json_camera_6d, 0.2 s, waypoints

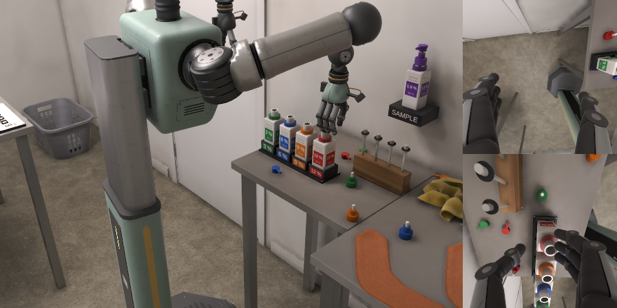R 328 -93 1564, 2 88 47, -68 35 -64, 48, tips 0 -33 145, 23 32 147, 0 32 147, -23 32 147. L -19 -401 1890, 3 88 48, 48 41 -78, 126, tips 0 76 145, 23 -74 147, 0 -74 147, -23 -74 147. Base. Camera 1720, -3 -87 -48
{"right": {"position": [0.328, -0.093, 1.564], "rotation": [0.730, 0.311, -0.608, -0.683, 0.353, -0.639], "gripper": 0.048, "thumb": [0.000, -0.033, 0.145], "index": [0.023, 0.032, 0.147], "middle": [0.000, 0.032, 0.147], "ring": [-0.023, 0.032, 0.147]}, "left": {"position": [-0.019, -0.401, 1.890], "rotation": [0.877, -0.255, 0.406, 0.479, 0.410, -0.776], "gripper": 0.126, "thumb": [0.000, 0.076, 0.145], "index": [0.023, -0.074, 0.147], "middle": [0.000, -0.074, 0.147], "ring": [-0.023, -0.074, 0.147]}, "base": [0.000, 0.000, 0.000]}

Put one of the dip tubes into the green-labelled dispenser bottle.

{"right": {"position": [0.376, -0.108, 1.562], "rotation": [0.687, 0.335, -0.645, -0.726, 0.298, -0.619], "gripper": 0.027, "thumb": [0.000, -0.021, 0.145], "index": [0.023, 0.020, 0.147], "middle": [0.000, 0.020, 0.147], "ring": [-0.023, 0.020, 0.147]}, "left": {"position": [-0.018, -0.400, 1.890], "rotation": [0.877, -0.255, 0.406, 0.479, 0.411, -0.776], "gripper": 0.126, "thumb": [0.000, 0.076, 0.145], "index": [0.023, -0.074, 0.147], "middle": [0.000, -0.074, 0.147], "ring": [-0.023, -0.074, 0.147]}, "base": [0.000, 0.000, 0.000]}
